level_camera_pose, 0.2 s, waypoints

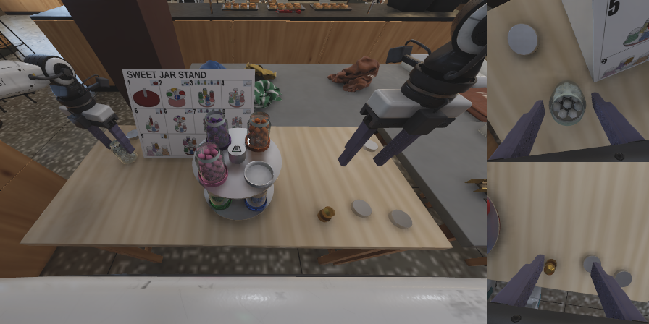R 285 306 240, 0 100 0, 100 0 1, 76. L -440 428 392, 0 100 0, 97 0 -26, 76. Base. Head 0 53. Camera 495, 0 80 60, 100 0 0
R571577310500600500600500501076 L390607348500600500597500474076 B500500500 E500500

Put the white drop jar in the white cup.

L390613349500600500597500474076 B499500500 E497498
